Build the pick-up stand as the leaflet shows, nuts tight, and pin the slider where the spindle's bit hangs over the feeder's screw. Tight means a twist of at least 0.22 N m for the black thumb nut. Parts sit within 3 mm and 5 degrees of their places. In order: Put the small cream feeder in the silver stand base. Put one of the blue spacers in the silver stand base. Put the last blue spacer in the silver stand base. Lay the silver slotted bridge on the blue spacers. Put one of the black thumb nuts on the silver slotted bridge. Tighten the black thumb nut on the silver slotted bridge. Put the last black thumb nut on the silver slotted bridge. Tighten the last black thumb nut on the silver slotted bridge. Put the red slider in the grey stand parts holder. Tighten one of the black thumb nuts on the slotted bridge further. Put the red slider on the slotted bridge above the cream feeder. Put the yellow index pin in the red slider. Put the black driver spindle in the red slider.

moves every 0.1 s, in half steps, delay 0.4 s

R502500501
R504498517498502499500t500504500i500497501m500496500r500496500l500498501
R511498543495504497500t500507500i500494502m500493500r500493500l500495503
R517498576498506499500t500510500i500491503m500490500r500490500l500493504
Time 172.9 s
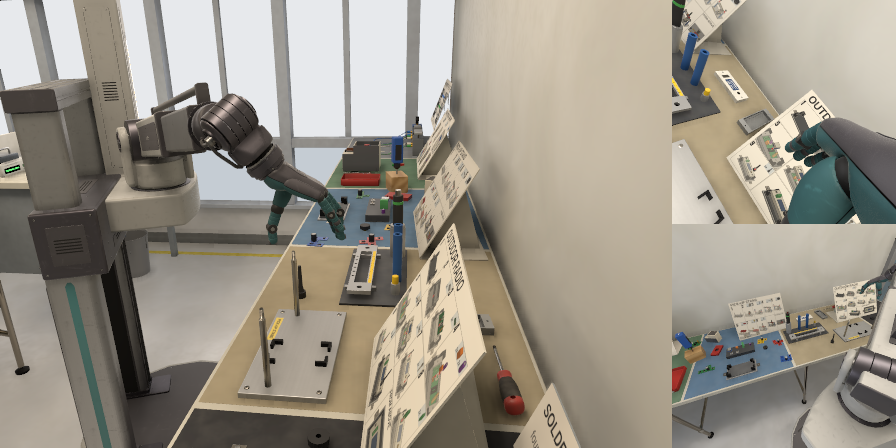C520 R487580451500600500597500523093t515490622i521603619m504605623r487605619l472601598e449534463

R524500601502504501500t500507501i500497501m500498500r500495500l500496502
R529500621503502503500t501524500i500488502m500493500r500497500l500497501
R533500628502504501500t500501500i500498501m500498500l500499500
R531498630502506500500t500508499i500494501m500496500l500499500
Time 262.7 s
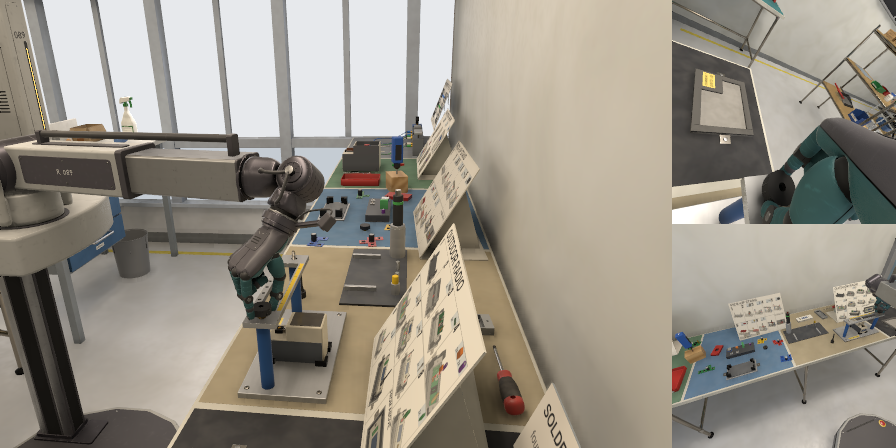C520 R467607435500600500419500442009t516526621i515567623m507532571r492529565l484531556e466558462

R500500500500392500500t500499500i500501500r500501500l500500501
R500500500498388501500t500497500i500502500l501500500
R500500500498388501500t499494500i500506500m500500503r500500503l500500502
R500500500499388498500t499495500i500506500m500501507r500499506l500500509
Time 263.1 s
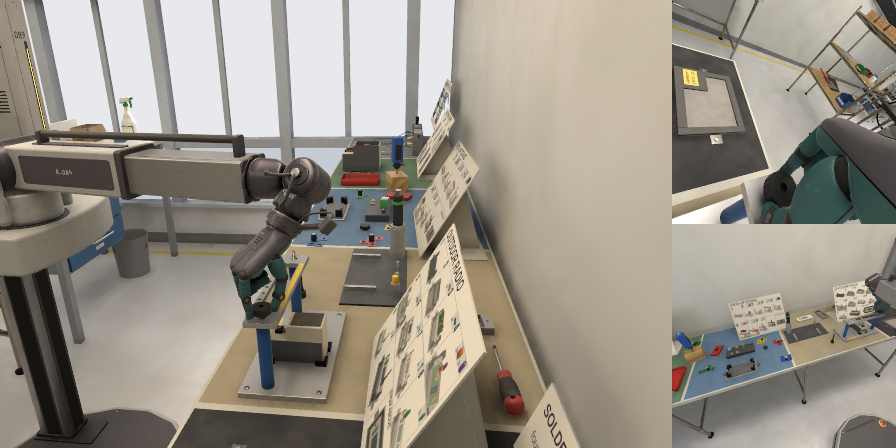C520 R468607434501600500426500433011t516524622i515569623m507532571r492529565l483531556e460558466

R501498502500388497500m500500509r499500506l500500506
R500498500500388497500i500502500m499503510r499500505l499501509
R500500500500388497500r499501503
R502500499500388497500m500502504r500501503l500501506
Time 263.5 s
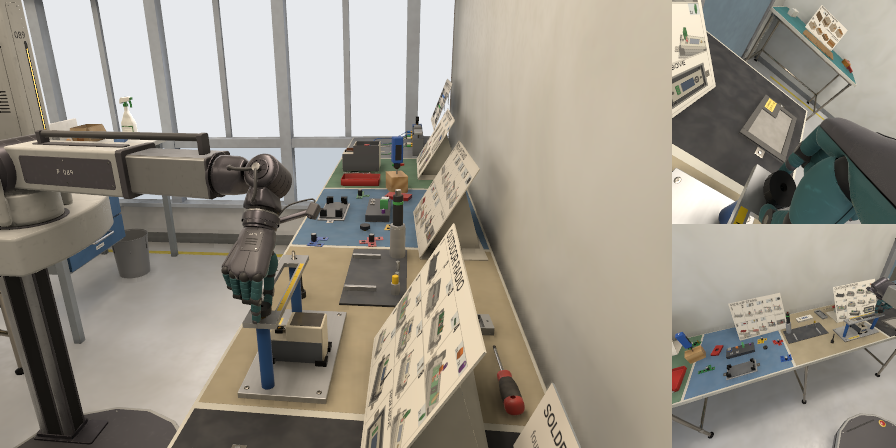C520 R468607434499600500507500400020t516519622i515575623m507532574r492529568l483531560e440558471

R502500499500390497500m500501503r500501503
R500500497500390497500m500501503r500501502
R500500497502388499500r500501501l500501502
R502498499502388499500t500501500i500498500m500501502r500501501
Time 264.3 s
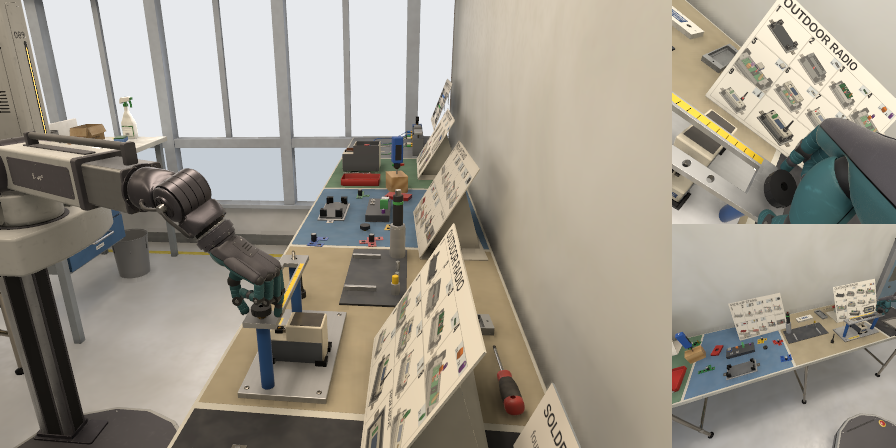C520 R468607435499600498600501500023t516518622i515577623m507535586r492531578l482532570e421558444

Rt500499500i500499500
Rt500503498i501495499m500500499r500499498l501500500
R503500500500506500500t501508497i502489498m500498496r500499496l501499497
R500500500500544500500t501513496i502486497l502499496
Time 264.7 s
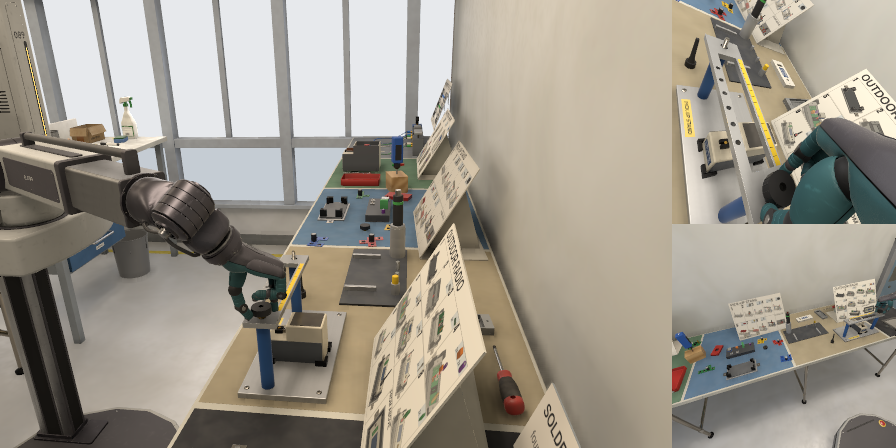C520 R468607434500600499582500557012t515526623i515569623m507536587r492532578l482532570e428558432

R500500500500586500500m500498496r500499496l502499496
R500500500500608500500m500498496r500499496l502499496
R500500500499612498500m500498496r500499496l501499496
R500500500499612498500t503512497m500499496r500499496l501499496
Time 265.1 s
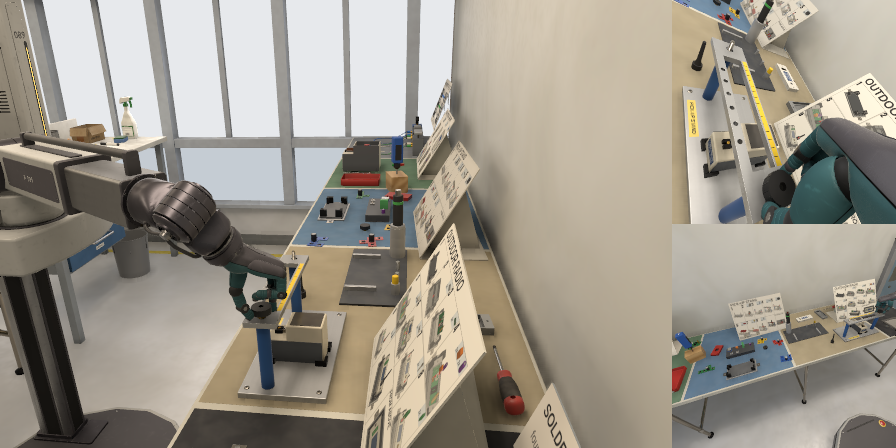C520 R468607434500600499589500547010t515526622i516567623m507535584r492531576l483531568e426558434

R500500500497614500500m500499496r500499496l501500497
R502500499497612500500t503511497m500499496r500499496l500500497
R503500500497612500500m500499496r500499496
R503500500498612501500m500499496r500499496l500500498
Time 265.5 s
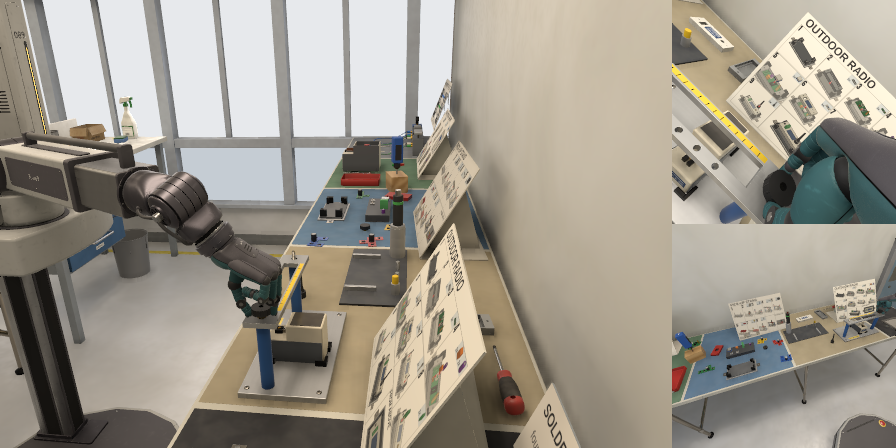C520 R468607434500600500598500480009t514526621i515568623m507533580r492530572l484530563e420558453

R502500499498614501500
R502500499498614501500m500500497r500500497l500501499
R502500499498614501500
R503500500500612503500
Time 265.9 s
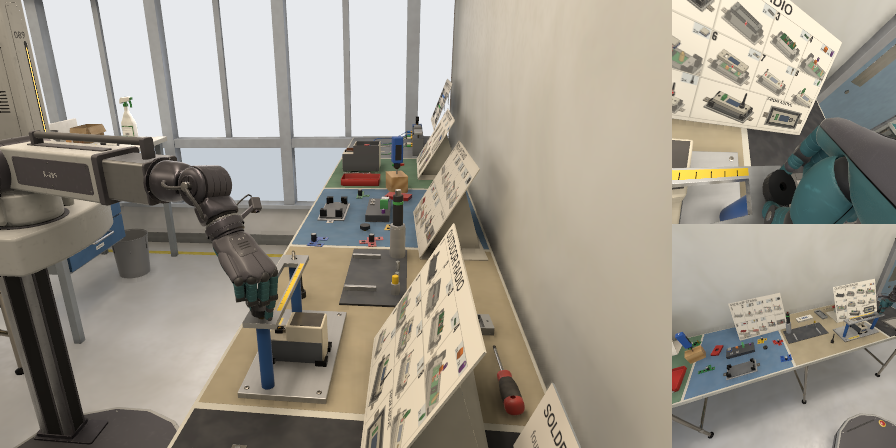C520 R468607434501600501553500415008t515526621i515568623m507532575r492528568l483530559e430558468

R503500500500608503500t503512497m500501498r500501497l501500500
R503500500500582503500
R502500499500556503500
R502500499502542503500
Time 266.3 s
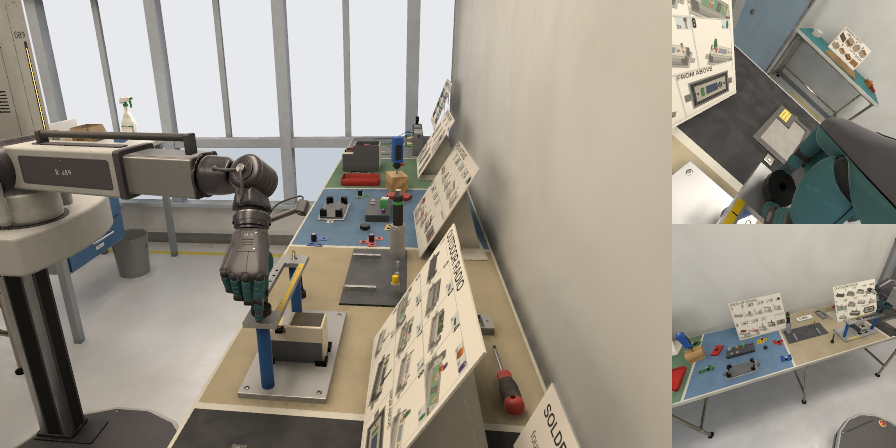C520 R468607434502600500465501406009t515526621i515567623m507532572r492528566l483531557e450558471

R502500499500494500500
hold
hold
hold
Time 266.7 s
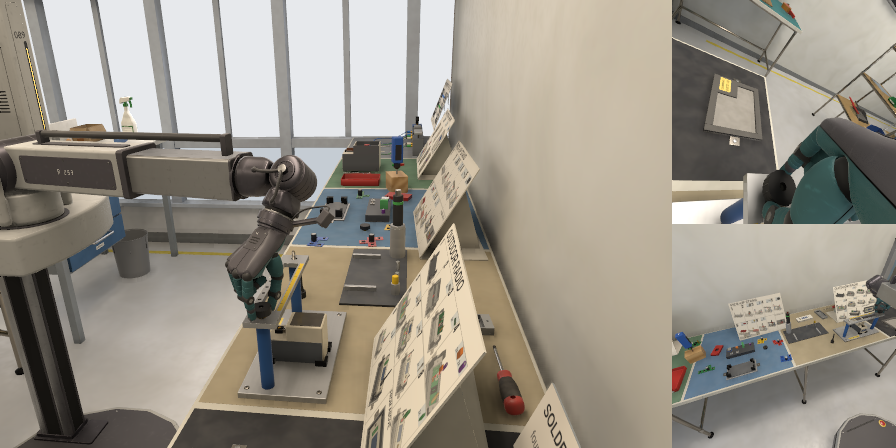C520 R468607434501600499429500430009t515526622i515567623m507532570r492529564l483531556e462558465

hold
R502500499500538500500
R502500499502568499500t501509498i501490499
R502500499501552502500t500503499i500497499r500500499
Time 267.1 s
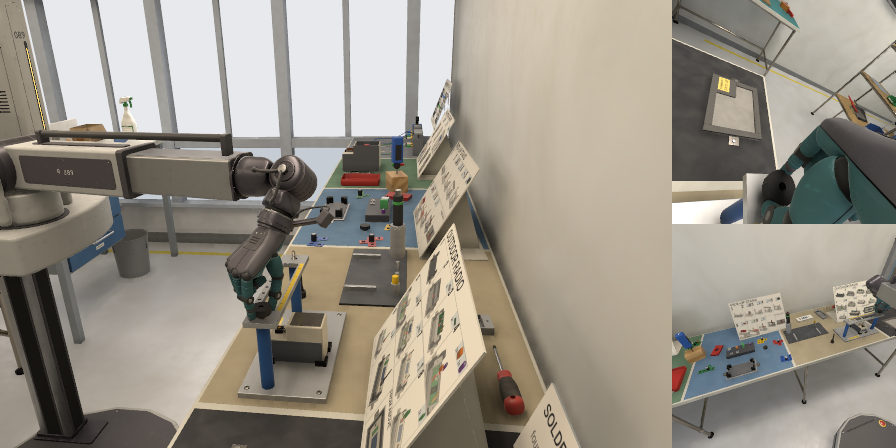C520 R468607435501600499433500426009t516526622i515567623m507532570r493529564l483531556e459558467

R502500499501510502500t501500500i500500499r500500501
R502500499500456500500t501499500i500501500r499500500
R502500499500414500500t501499500r500500499
R500500500498394501500t501499500i500501500r500500499
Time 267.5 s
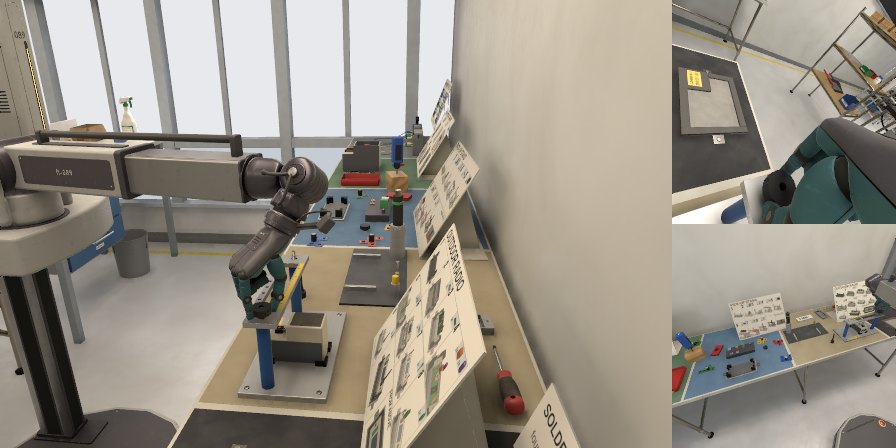C520 R468607434502600499414501449010t515526622i515568623m507532570r493529564l483531556e466558462

R500500500498388501500t500497500i500502500
R500500500497388500500t499494500i500505500m500500504r500500503l500500502
R500500500497388500500i500505500m500501507r499501506l499500508
R501500502499388498500i500504500m499502511l499500507
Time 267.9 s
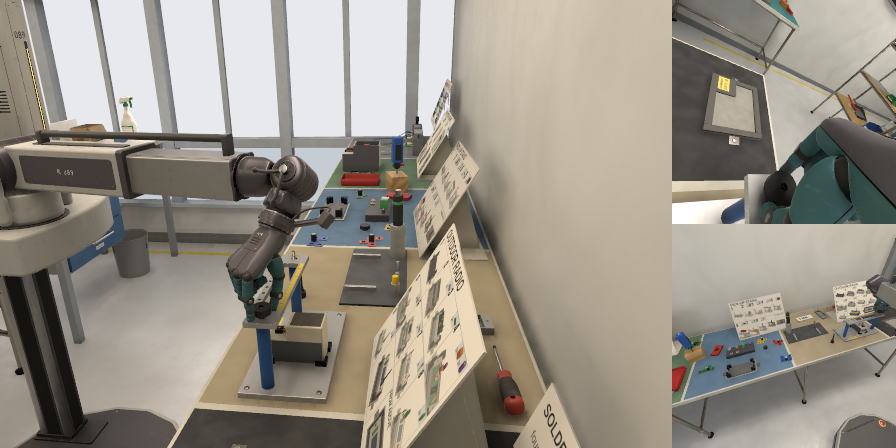C520 R468608434501600500449500414013t516523622i515570623m507532570r493529565l483531557e455558469

R500500500499388498500t499499500m499502509l499502509
R500498500499388498500m500502506r500501503
R500498500499388498500m500501503r500501503l500501506
R502498499500388497500m500501503r499501503l501501504
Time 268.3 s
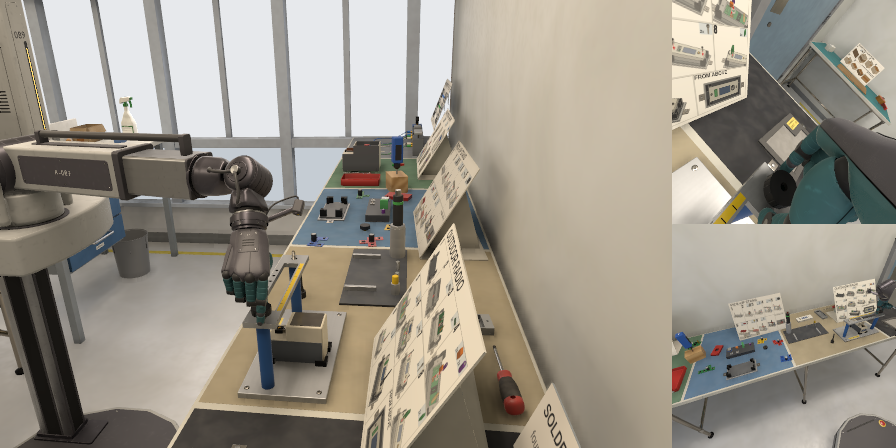C520 R468608434500600500527500404021t516518622i515576623m507533577r492529570l482530563e434558471

R500500497500390497500m500501503r499501503
R500500497500390497500m500501503
R502500499502388499500t500501500i500499500m500501502r500500502
R502498499502388499500t500505500i500495500
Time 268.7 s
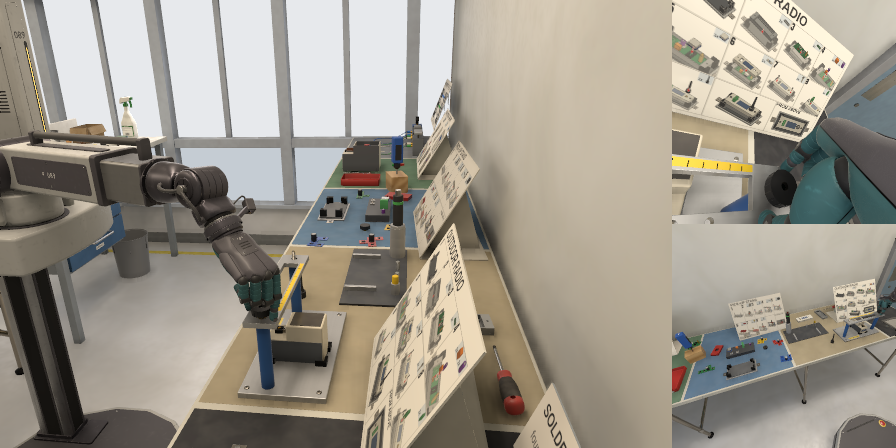C520 R468608435500600499588500452023t515518622i515577623m506535584r492531575l482532569e421558459

R502498499502394499500t500508500i500492500
R502498499503432500500t500510500i500490500
R502500499503472500500t500510500i501491499
Rt500502499i500497499r500500499
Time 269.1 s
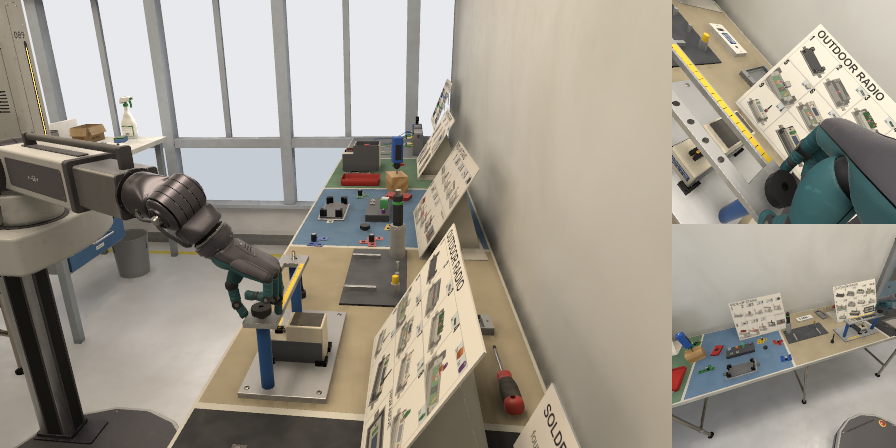C520 R468608435501600498595500530021t515519622i515575623m507536586r491531578l482532570e423558440

Rt500506498i501492499m500499497r500499496l501499497
R503500500501508502500t501511496i502487498m500498496
R503500500500546500500m500498496r500499496l502499496
R503500500500586500500t501513496i502485497m500498496r500499496l502500496
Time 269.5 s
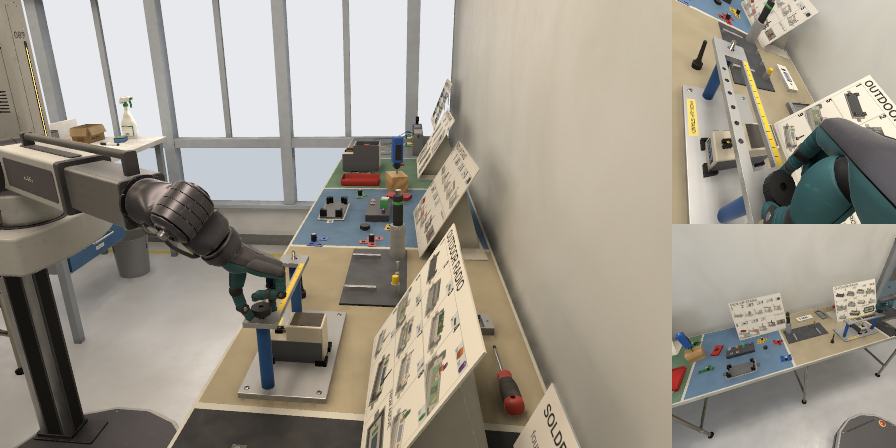C520 R468607435502600499582499557012t515526622i515569623m506536587r491531578l482532570e427558432

R500500500502606499500t501514496i501487497m500498496r500499496l502500496
R500500500502612499500t502514496m500499496r500499496l501499496
R500500500499614498500m500499496r500499496l501499496
R500500500499614498500m500499496r500499496l501499496
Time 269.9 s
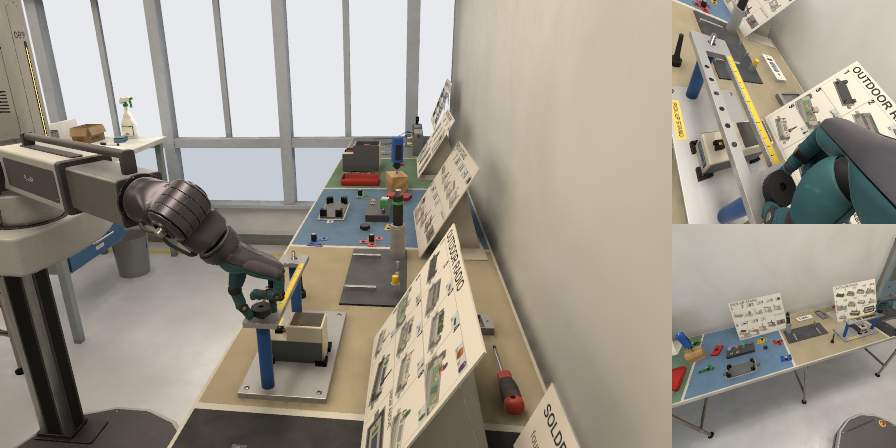C520 R468607435501600499596500529010t514526622i516567623m507534582r492530574l483531565e423558439

R502500499499612498500t503513497m500499496r500499496
R502500499500612500500t503512497m500499496r500499496l500501498
R502500499498612501500i502485498m500499496r500500496
R502500499498612501500
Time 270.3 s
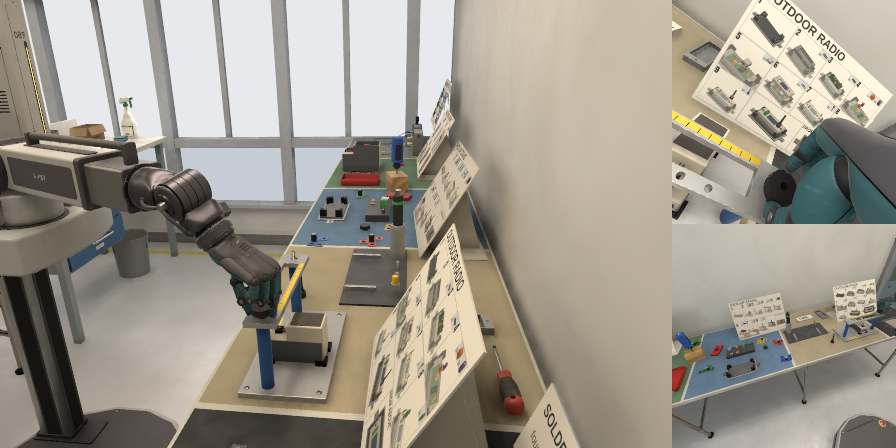C520 R468608435501600500587499451008t514527621i515568623m507533577r492529569l484530560e420558458

R502500499498614501500m500500497r500500497l500500499
R502502499500614503500
R501502502501614502500
R501500502501608502500
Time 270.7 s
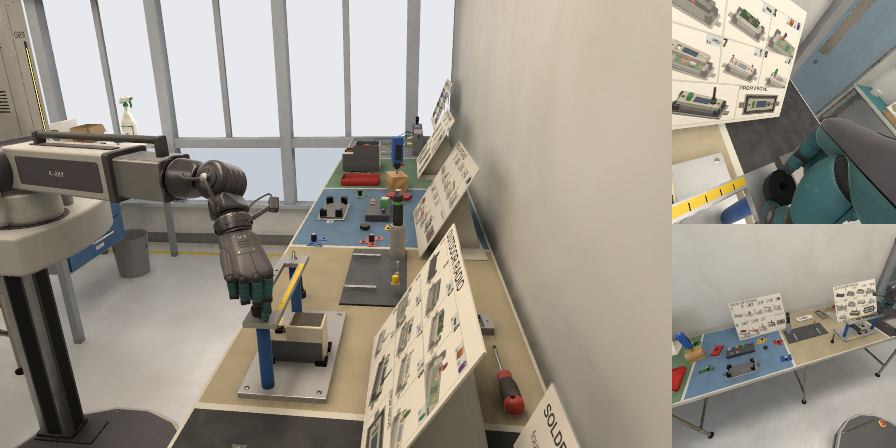C520 R468607434502600500525500403008t515526622i515568623m507531572r492528566l483531557e433558471

R503500500501582502500t502515496i502488498m500501499r500501498
R503500500502556503500
R501500502502542503500
R503502500501538502500
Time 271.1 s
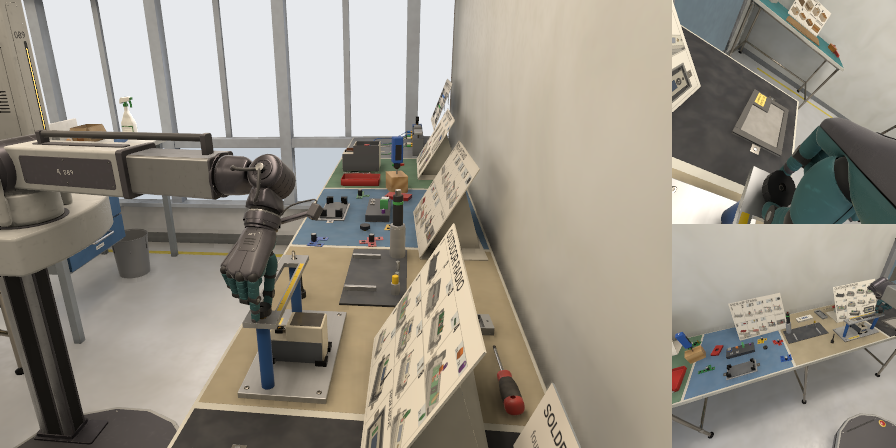C520 R467607434503600499448501415009t515526622i515567623m507532570r492528565l483531556e454558469

R502500499500494500500
hold
Rt504514496
hold
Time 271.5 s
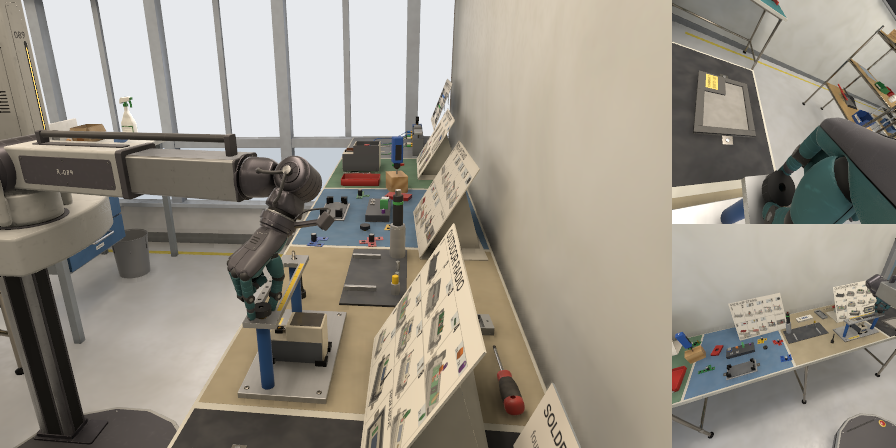C520 R467607434502600499421500438009t514526622i516567623m507533570r492529564l483531556e463558464

hold
R502500499502528499500
R502500499502552499500t502511497i501491498
R502500499500538500500t501504499i500497499r500500499
R502500499500504500500t501500500i499500500r500499500
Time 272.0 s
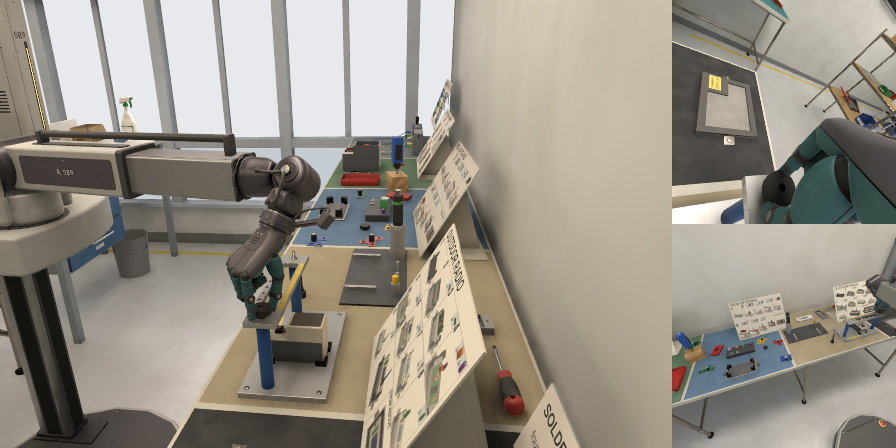C520 R467607434502600499428500431009t515526622i516567623m507533570r492529564l483531556e461558466

R500500500500454500500t501499500i500499500r499500500
R502500499498414501500t501499500i501500500r500501500
R500500500498394501500t500499500i501500500
R500500500498388501500t499497500i500502500r500500499
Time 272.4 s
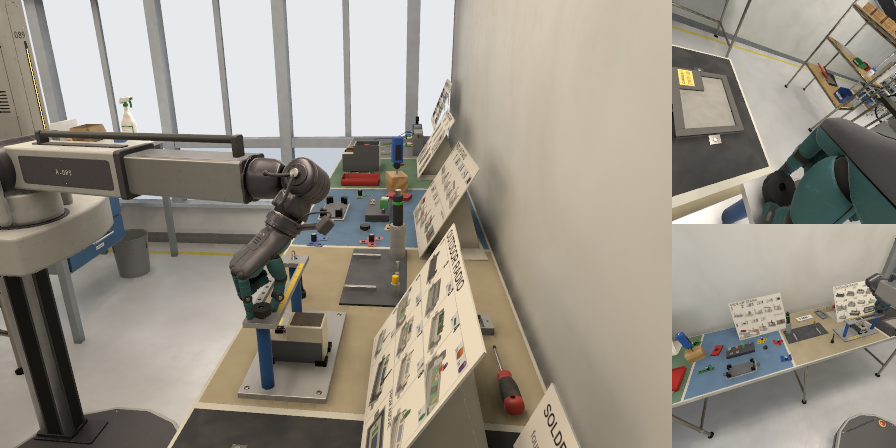C520 R468607434502600498414501449010t514525622i516568623m507533570r492529564l483531556e465558462

R500500500496386501500t499494500i500507500m500500504r500500503l500500503
R500500500496388501500t499493500i499508500m500501505r499501507l500500508
R501500502497388500500t500496500m500502511r499501506l500500506
R500500500499390498500t500499500i499502500m500501506l500501509
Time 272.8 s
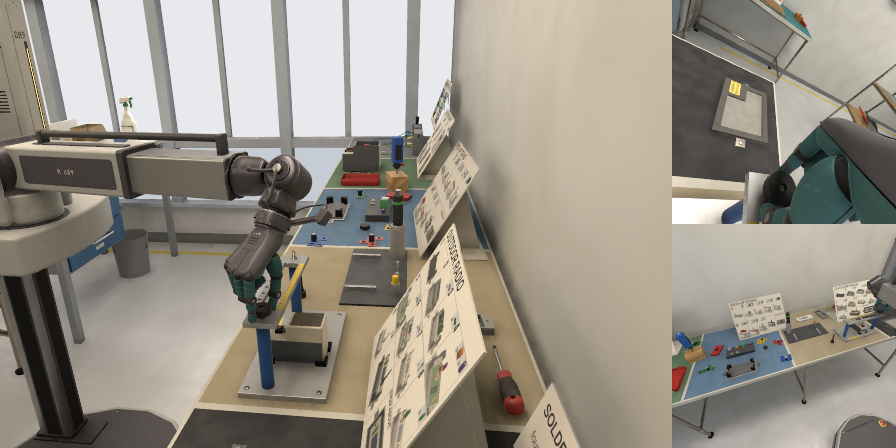C520 R468608434502600500458501409013t516523622i516570623m507533570r493529564l483531556e449558471

R500498500499388498500t500501500m500501504r500501503
R500498500499388498500i500499500m500501503r500501503
R502500499499388498500r500501503l500502504
R500500497499390498500m499501503r499501503l500501502
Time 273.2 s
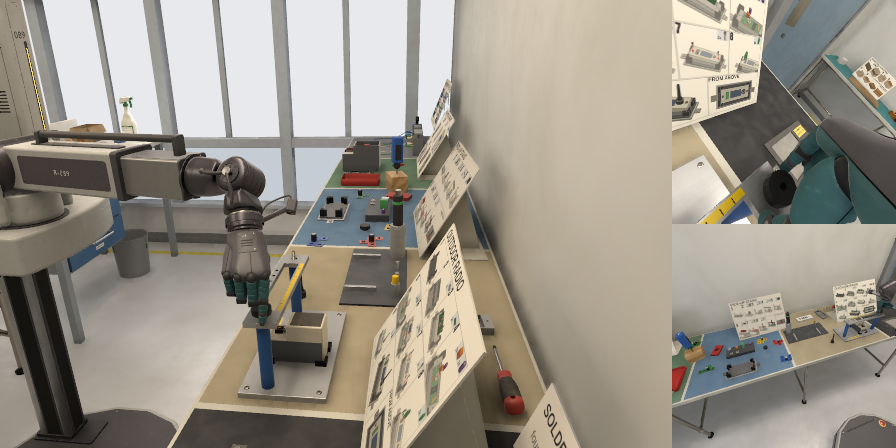C520 R468608435501600499537499407024t515517622i515578623m507534578r492530571l483530563e429559469

R500500497500390497500m499501503l500501502
R502498499502388499500t500501500i500495500m499502505r500500502l500501502
R502498499500388500500t500505500i500492500m500501504
R502498499500396500500t500508500i500492500
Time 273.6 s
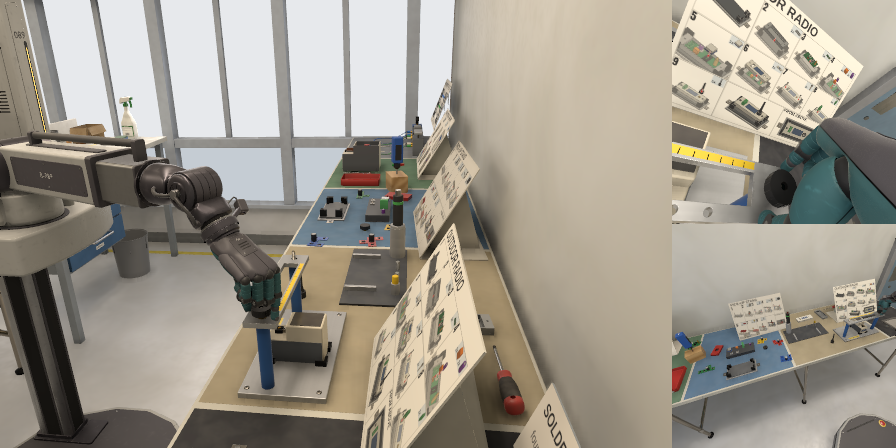C520 R468608435500600498593499462023t515518622i515577623m507535582r492531576l482532569e419559454

R502500499502432499500t500510500i500492500
Rt500510500i500496500
R500500500503494500500t500502499i500493499m500500499r500499498l501500500
Rt501506497i502488498m500499496r500499496l501499497
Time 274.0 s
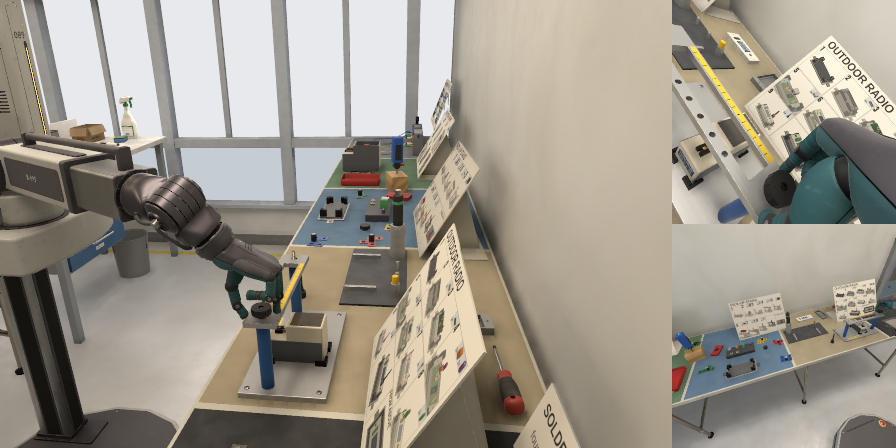C520 R468607435502600497592500540018t515521622i515571623m506536587r491532579l482533570e425558436

Rt501510496i502483497m500498496l502499496
R500500500500508500500m500498496r500499496l502499496
R500500500500546500500t501512497i503484497m500498496r500499496l502499496
R500500500501586502500t501513496i502485497m500498496r500499496l501499496
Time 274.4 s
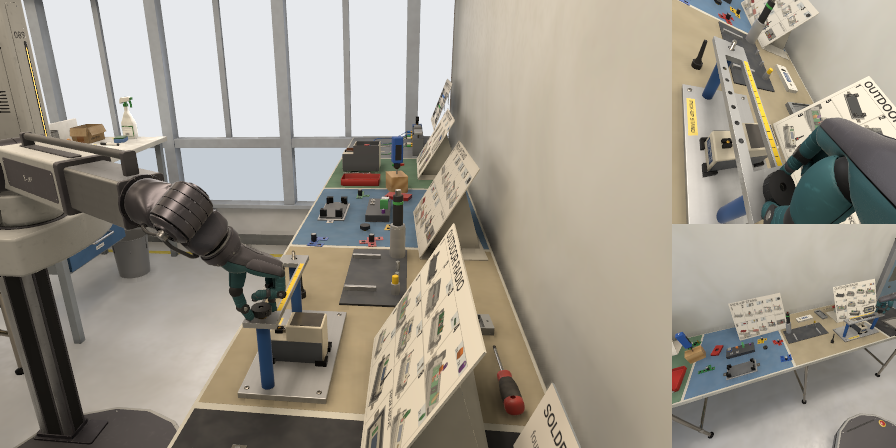C520 R468607435502600499582499558011t515526622i515568623m506536585r492531577l482532569e427558432

R499500498502608499500m500499496r500499496l501499496
R499500498502612499500m501499496r500499496l501499496
R497500500500614497500t503513496m501499496r500499496
R497500500499612498500m500499496r500499496l500500498
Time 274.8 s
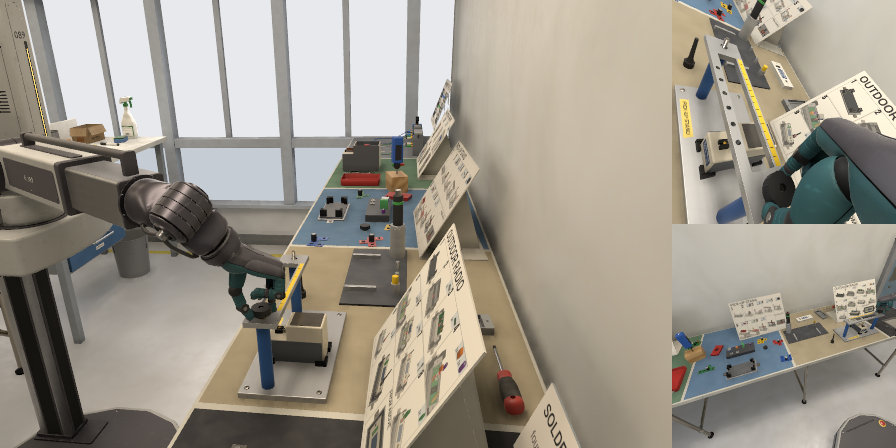C520 R468607435502600499592499539010t514525622i516566623m506534581r492530573l483531564e423558439

R498500501499612498500m500499496r500499496
R500500500500614500500
R498500501500614500500t502512497m500500497r500500496l500501499
R500500500500614500500
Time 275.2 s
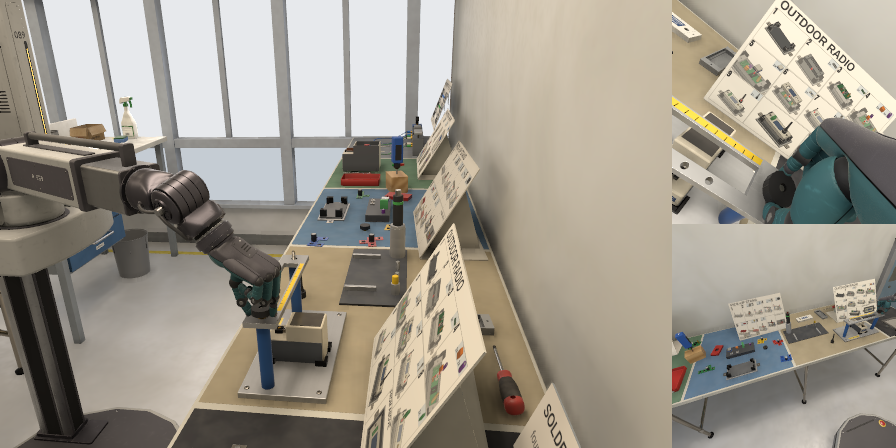C520 R468608434502600500592498461009t515526621i515567623m507532576r492529569l484530560e420559458

R500500500500614500500
R501500502500614500500m500501498r500501497l501500500
R501500502501612502500
R501500502501608502500
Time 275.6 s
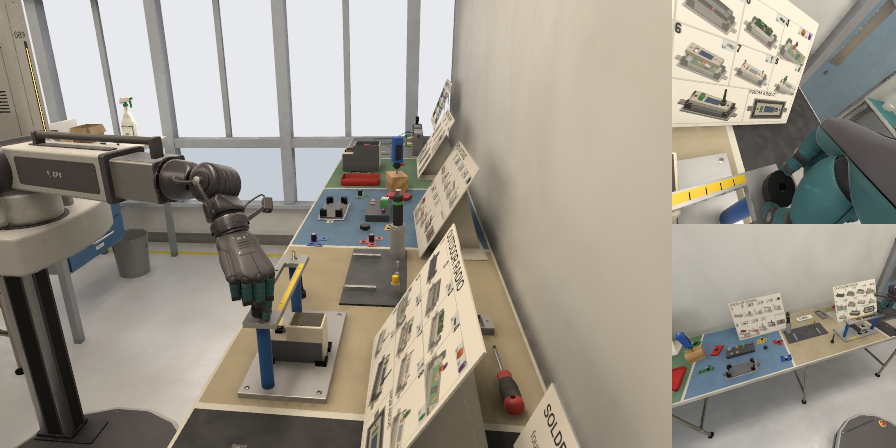C520 R468608434502600500535499406009t515526621i515567623m507532572r492528566l483530558e433558470

R501500502501582502500
R501500502501556502500
R501500502501542502500
R503500500501538502500
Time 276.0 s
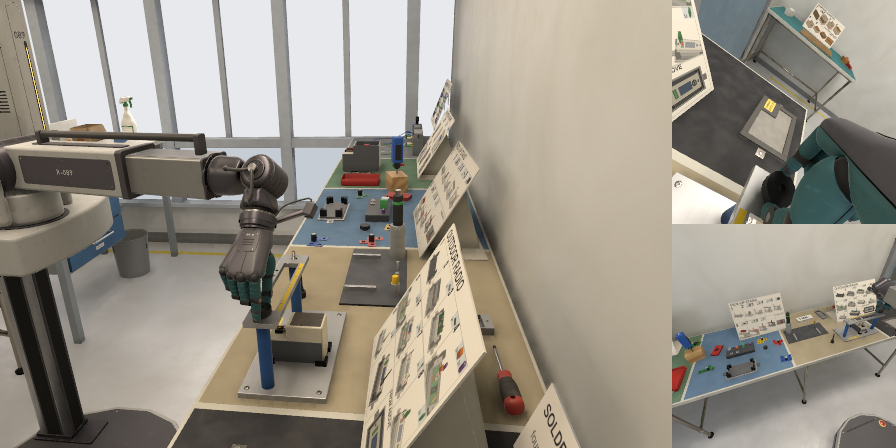C520 R467608434503600499448501414010t515525622i515566623m507533570r493529564l483531557e454558469

R500500500500492500500
hold
hold
hold
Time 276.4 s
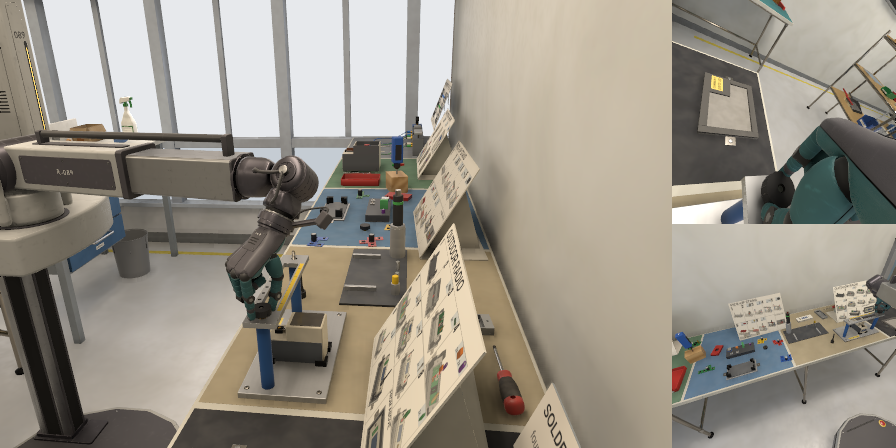C520 R467608434502600498424501435010t515524622i515566623m507533570r493529564l483531557e462558465

R503500500
R503500500500506500500
R503500500502534499500t499514496i502487497
R503500500502552499500t499510497i501491498r499500499
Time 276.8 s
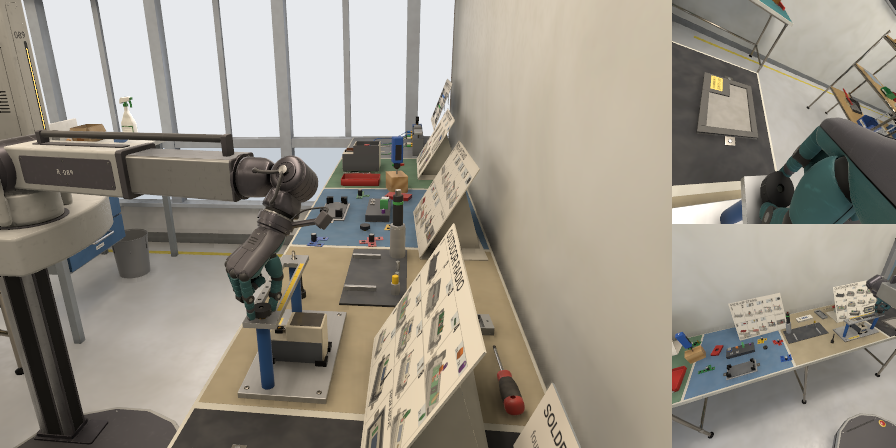C520 R467608434502600498429501430010t517524622i515565623m507533570r493529564l483531557e460558466

R502500499500536500500t500503500i500497500r500500499
R500500500500500500500t502499500i500499500r501500500l501500500
R500500500500450500500i500499500r501500500l501500500
R502500499498410501500t502499500i500499500r499500500l499500500
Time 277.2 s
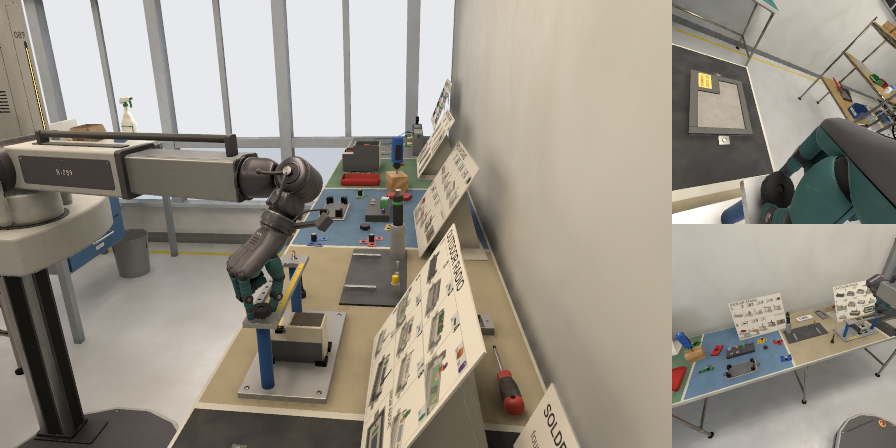C520 R467608434503600498414501449010t514525622i515566623m507533570r492529564l483531557e464558463

R500500500497392502500t501499500i500501500r499500500l499500500
R500500500497390502500t500496500i500503500
R503500500496388501500t499493500i500509500m500500503r500500503l501500504
R503500500497388500500i500511500m500501510r499501506l501499506
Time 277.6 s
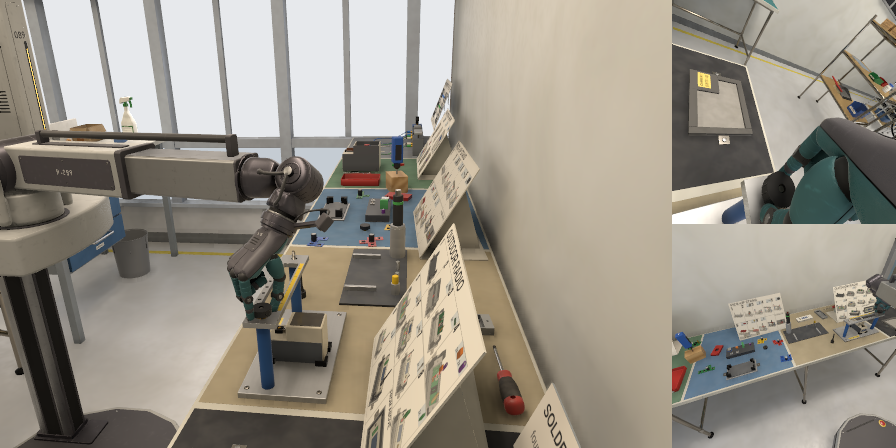C520 R467608434503600499435501424013t517523622i515568623m507533570r493529564l483531556e458558467

R500500500497388500500t499497500i500506500m500501507l500500506
R499500498497388500500t499501500m499502509l500501505
R500498500497388500500t499502500m499502505r500501503l499502508
R502498499499388498500m499502504r500501503
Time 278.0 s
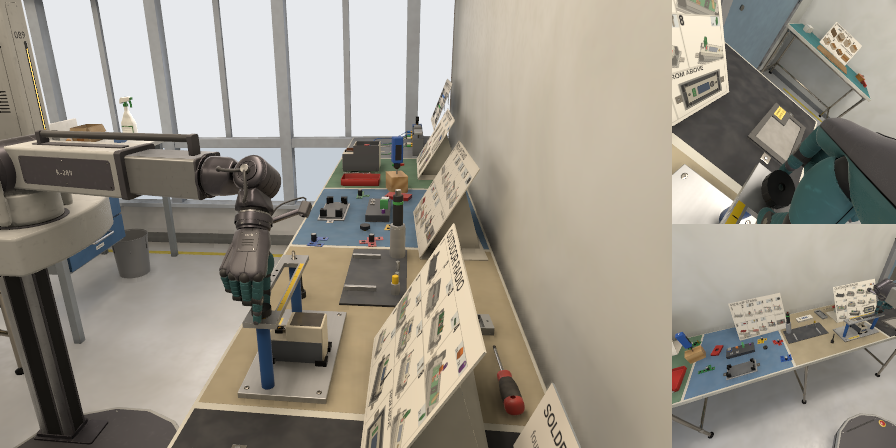C520 R468608434501600499509499400023t516517622i515576623m507533574r492529568l483530560e438559472

R500498497499388498500m500501503r500501503
R500500497499388498500m500501503r499501503
R502500499499388498500l501501502
R502500499499388498500t500501500i500503500m500501502r500500502l501501502
